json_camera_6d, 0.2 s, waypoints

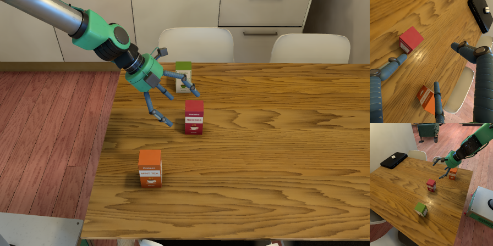R -14 -54 1035, 62 55 56, 78 -44 -44, 128. Camera 1640, 1 -71 -71
{"arm": {"position": [-0.014, -0.054, 1.035], "rotation": [-0.001, -0.709, 0.705, 0.783, -0.439, -0.440], "gripper": 0.128}}

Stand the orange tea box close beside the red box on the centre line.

{"arm": {"position": [-0.068, 0.010, 0.980], "rotation": [0.011, -0.708, 0.706, 0.777, -0.439, -0.452], "gripper": 0.128}}
